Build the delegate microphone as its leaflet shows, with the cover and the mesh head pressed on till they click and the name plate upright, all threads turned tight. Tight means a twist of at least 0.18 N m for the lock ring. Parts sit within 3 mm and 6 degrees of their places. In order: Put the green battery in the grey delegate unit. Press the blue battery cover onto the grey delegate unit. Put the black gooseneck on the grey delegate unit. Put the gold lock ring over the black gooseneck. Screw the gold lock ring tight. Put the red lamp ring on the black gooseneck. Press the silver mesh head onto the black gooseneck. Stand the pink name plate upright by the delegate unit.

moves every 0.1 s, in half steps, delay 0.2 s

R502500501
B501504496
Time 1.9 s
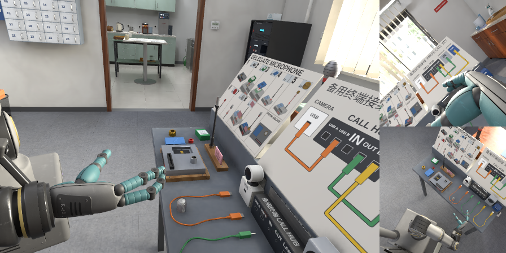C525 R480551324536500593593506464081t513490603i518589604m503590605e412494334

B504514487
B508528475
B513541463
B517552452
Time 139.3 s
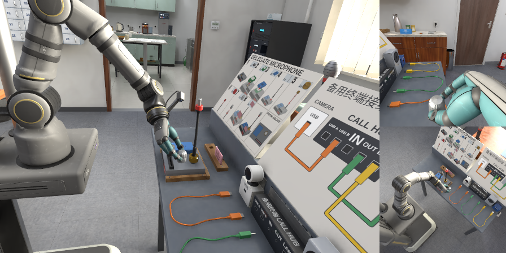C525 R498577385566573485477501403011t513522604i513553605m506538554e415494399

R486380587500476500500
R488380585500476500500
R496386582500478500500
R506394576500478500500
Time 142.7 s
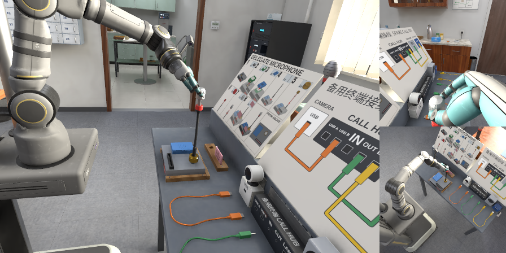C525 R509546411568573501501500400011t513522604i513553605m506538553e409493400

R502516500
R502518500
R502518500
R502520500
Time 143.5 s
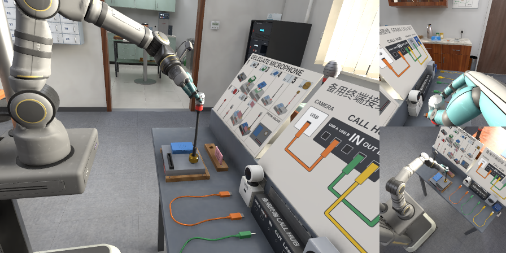C525 R509549410569573501501500400011t515522604i513553605m506538553e410493400

R504526500
R502520500
hold
hold
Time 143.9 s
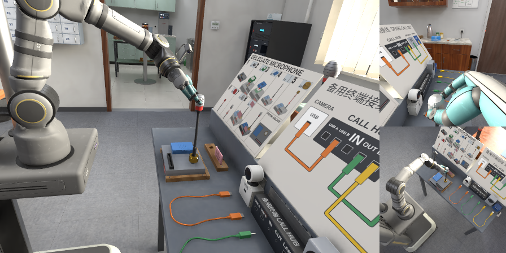C525 R509551410569572501501500400011t516522604i513553605m506538553e410493400

R504500500
hold
hold
hold
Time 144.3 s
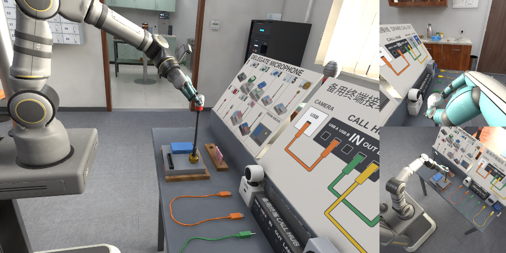C525 R509551410569572501501500400011t517522604i513553605m506538553e410493400

hold
hold
R504500502
R504496502
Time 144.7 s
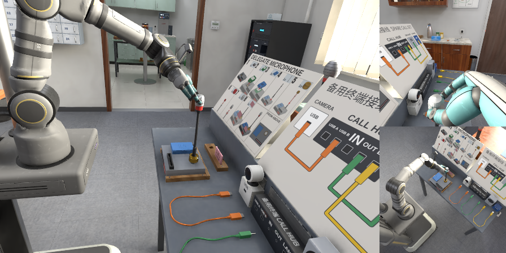C525 R509551410569573501501500400011t516522604i513553605m506538553e410493400

R504492502
R502490500
hold
R502492500
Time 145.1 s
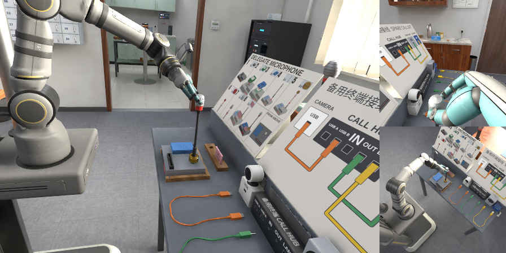C525 R509550411568573501501500400011t515522604i513553605m506538553e410493400

Rt504527489
hold
hold
hold
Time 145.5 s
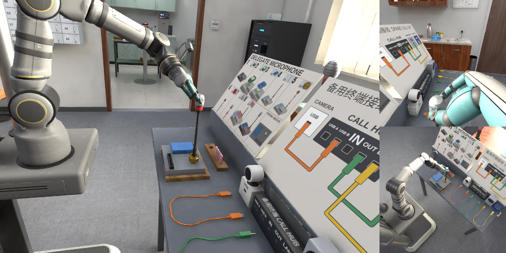C525 R509550411568573501501500400011t513522604i513553605m506538553e410493400

R500500500
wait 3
Rt505527489
hold
hold
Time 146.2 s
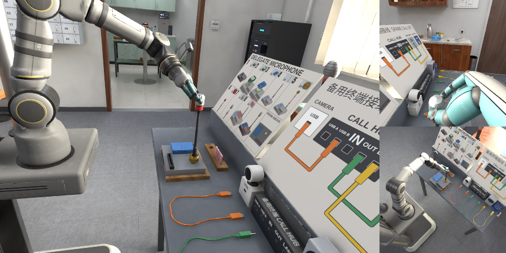C525 R509550411568573501501500400011t514522604i513553605m506538553e410493400

hold
Rt503520494i503480493
R502496500t501506499i501494499
Rt500499500i500501500
Rt500498500
Ri500501499
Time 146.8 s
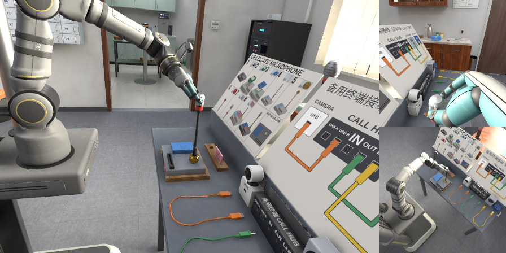C525 R509550411568573501501500400012t515522604i512555606m506538553e410493400

Rt500498500i500501500
R500498498t500494500i500506500m500500502
Rt499492500i500510500
Rt499495500i501508500m500499506
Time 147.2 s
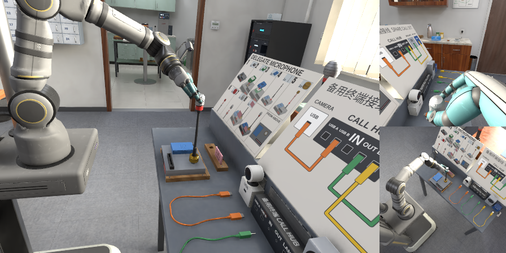C525 R509549411569573501501500400017t514518604i512558606m506538553e410493400

Ri501504500m500499506
Rt499500500m500499506
hold
hold
